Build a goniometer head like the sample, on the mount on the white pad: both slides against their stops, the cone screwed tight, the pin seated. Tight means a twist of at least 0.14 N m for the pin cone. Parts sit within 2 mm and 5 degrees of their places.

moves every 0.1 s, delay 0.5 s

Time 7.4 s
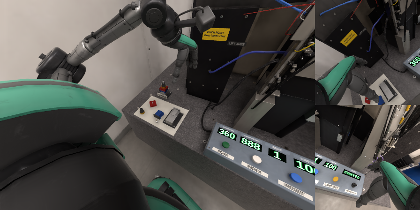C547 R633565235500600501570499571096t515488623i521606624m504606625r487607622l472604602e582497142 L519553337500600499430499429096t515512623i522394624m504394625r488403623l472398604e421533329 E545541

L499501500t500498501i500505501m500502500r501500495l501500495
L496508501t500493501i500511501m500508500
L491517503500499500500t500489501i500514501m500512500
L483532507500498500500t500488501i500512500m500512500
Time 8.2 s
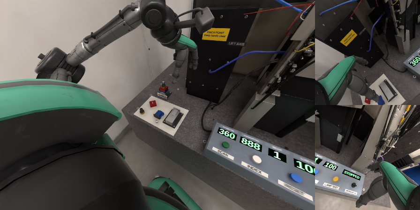C547 R633565235500600501570499571096t515488623i521606624m504606625r487607622l472604602e582497142 L518555337500600499430499429092t515508624i524403626m506398625r490460566l479461560e418533327 E545541

L469561512500496500500t500482499i499507500m500508499r499499498l500499499
L469561513500496500500t500499500i500501500m500501500r499500500l500499500
L469561513501496500500t500502500m500501500l500500501
L470558512501497500500
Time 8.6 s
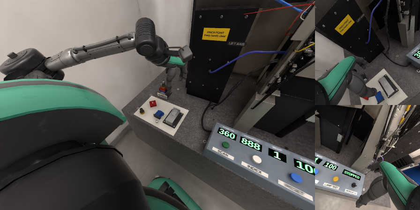C547 R633565235500600501570499571096t515488623i521606624m504606625r487607622l472604602e582497142 L509573341500600499433499426070t515496624i524411626m506411625r491460566l479461559e405526316 E545541

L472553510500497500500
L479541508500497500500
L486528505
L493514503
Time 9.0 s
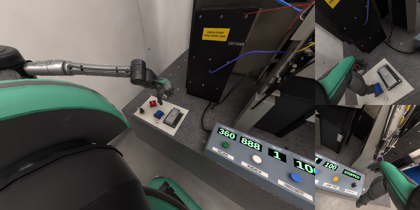C547 R633565235500600501570499571096t515488623i521606624m504606625r487607622l472604602e582497142 L497598346500600499437499422056t515487624i523416626m506415625r490460565l479461559e402521311 E545541

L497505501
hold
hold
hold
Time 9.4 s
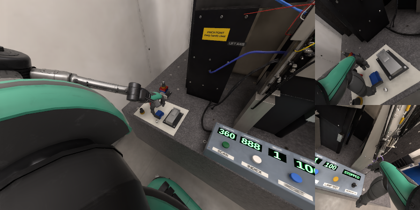C547 R633565235500600501570499571096t515488623i521606624m504606625r487607622l472604602e582497142 L487617350500600499441499420063t515492624i524415626m506414625r490460566l478461560e402523312 E545541

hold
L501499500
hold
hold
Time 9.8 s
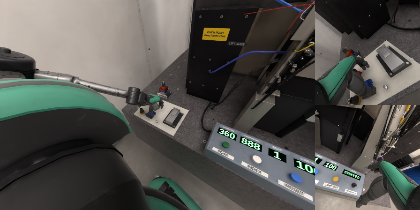C547 R633565235500600501570499571096t515488623i521606624m504606625r487607622l472604602e582497142 L486620351500600500441500419063t515492624i524415626m506414625r490460566l478461560e403523312 E545541

hold
L491502502e496499495
L482504503500499500500
L474509504
L473514503500499500500
L481518503
L492519501t500497500i500502500m500503500
L500514500t500492500i500508500m500508500
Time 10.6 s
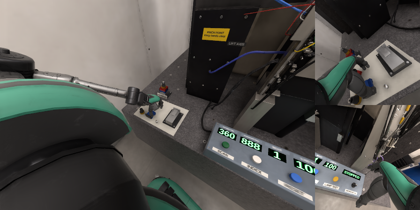C547 R633565235500600501570499571096t515488623i521606624m504606625r487607622l472604602e582497142 L483620351500600500441500419063t515492624i524415626m506414625r490460566l478461560e401523310 E545541

Lt500488500i500512500m500512500
Lt500495500i500502500m500502500l501500500
L499500500t501483497i499507499m500507498r500499498l501499498
Lt502468491i499514497m500513495r500500497l501500497
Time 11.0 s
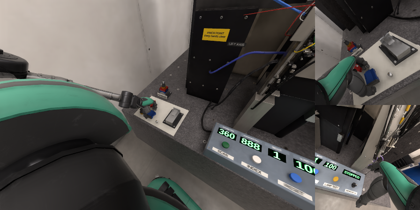C547 R633565235500600501570499571096t515488623i521606624m504606625r487607622l472604602e582497142 L475627353500600500442500419062t515492624i524415626m506415625r490460566l478461560e401523310 E545541

Lt503460486i498521495m500520493
Lt503462487r500500497l501500497
L501495499t504461486i498523494m499523493r500500497
L502486499500502500500i498523495l501500498
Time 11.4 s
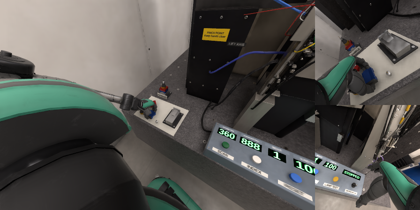C547 R633565235500600501570499571096t515488623i521606624m504606625r487607622l472604602e582497142 L475629352500600500442500419047t515484624i524421626m506421625r490460566l479461559e401524310 E545541

L505483498500507500500t503464488i498521495m499520494r500500497l500500498
L509486495500514500500t502468491i499517497m500516496l500500498
L513490492500521500500t502473493i499514498m500514497r500499497l500500498
L517490491500528500500t501477494i499512498m500512497l500499498
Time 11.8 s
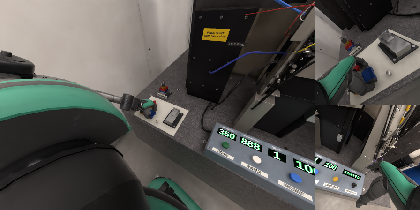C547 R633565235500600501570499571096t515488623i521606624m504606625r487607622l472604602e582497142 L475628352500600500442500419044t515481624i523423625m507422625r490460562l479461556e401523310 E545541

L517490491500527500500t501481496i499510499m499511498r500499498
L514492493500521500500t501483497i499509499m499510498r500499498e511487509
L510494495501515500500t501482496i499511498m499511497l500499499e510490507
L508495496501513500500t501477495i499512498m500512497r500499499e510489507
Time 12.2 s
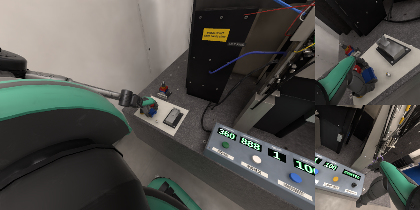C547 R633565235500600501570499571096t515488623i521606624m504606625r487607622l472604602e582497142 L479623351500600500429500430044t515482624i524423625m507423625r490460559l479461553e401519309 E545541

L507496495500513500500t502473493i499513497m500513496r500498499l500499499e516485510
L508496496500513500500t503467491i499516497m500516495e519482512
L508497497501514500500e507497506
L510495496501515500500e492514498
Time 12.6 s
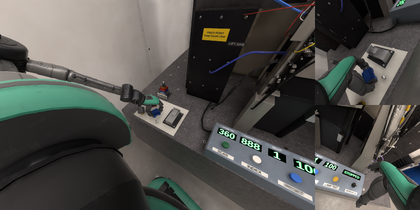C547 R633565235500600501570499571096t515488623i521606624m504606625r487607622l472604602e582497142 L484620348500600501411500455045t515483624i524423625m506423625r490459557l478459552e405514313 E545541

L511495494500517500500e487524496
L511495493499517500500t502470492i498515497m499515496e490521498
L513495492499521500500t502471492i498514497m499514496e495520502
L518494490500528500500t502473493i498513497m499513496e502523508
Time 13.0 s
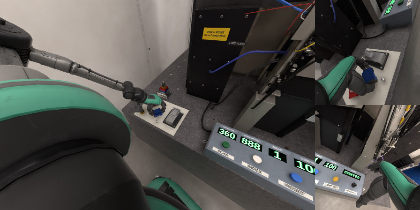C547 R633565235500600501570499571096t515488623i521606624m504606625r487607622l472604602e582497142 L487618346499600501404500471044t515483624i524424625m507424625r490457556l478458551e411509316 E545541

L521494489500534500500i499513498
L521496489500534500500t502474494m500513497
L519498491500530500500t502473494
L515501492501525500500
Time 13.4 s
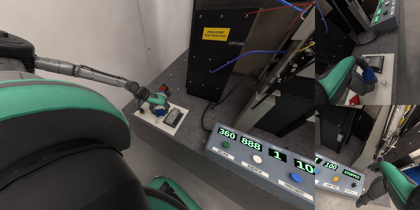C547 R633565235500600501570499571096t515488623i521606624m504606625r487607622l472604602e582497142 L492616344500600501400500496044t515483624i524424625m506424625r490457556l478458551e407518315 E545541

L512503494500518500500
L507506496500511500500t502475494i499513498
L504506498500506500500
L501504499t502476494i499512498m499512496
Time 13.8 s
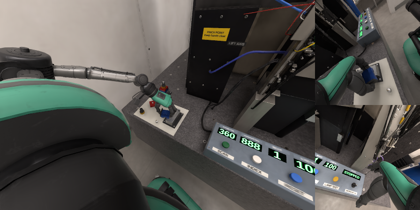C547 R633565235500600501570499571096t515488623i521606624m504606625r487607622l472604602e582497142 L500615339501600501408501540044t515483624i524423625m506423625r490457556l478458551e410530320 E545541

hold
Lt502475494m499513496
hold
Lt502472493i499514497m500514496
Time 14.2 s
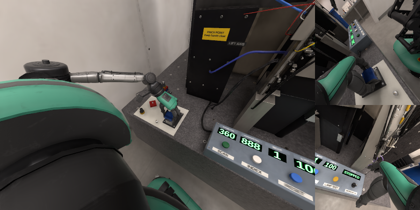C547 R633565235500600501570499571096t515488623i521606624m504606625r487607622l472604602e582497142 L503616337502600501418501557045t515483624i524423625m506423625r490457556l478458551e413538323 E545541

hold
hold
Li499513498
hold
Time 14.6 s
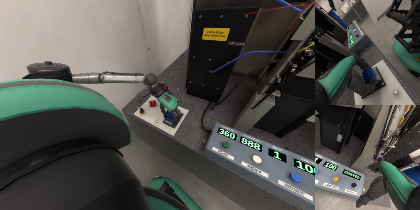C547 R633565235500600501570499571096t515488623i521606624m504606625r487607622l472604602e582497142 L503617337502600501418501557045t516483624i524423625m506424625r490457556l478458551e413538323 E545541

hold
L500501500
L500503499
L501505499t501473493m500513496
L501505499501500500500
